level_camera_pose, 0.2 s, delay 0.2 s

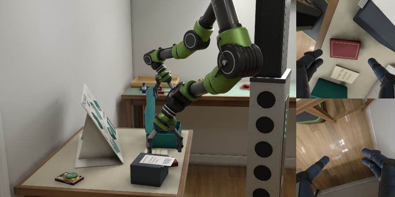R 81 453 1987, 0 100 0, -90 0 43, 74, tips 0 -46 145, 12 45 147, -12 45 147. L 53 517 1338, -2 99 10, -97 0 -23, 102, tips 0 61 146, 12 -59 146, -12 -59 146. Base. Camera 583, -1 23 97, 100 2 0
R520613747500600500410500543074t500500500i500500500m500500500 L513629584498599510403500477102t500500500i500500500m500500500 B500500500

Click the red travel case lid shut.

L514629584497599510403499478102
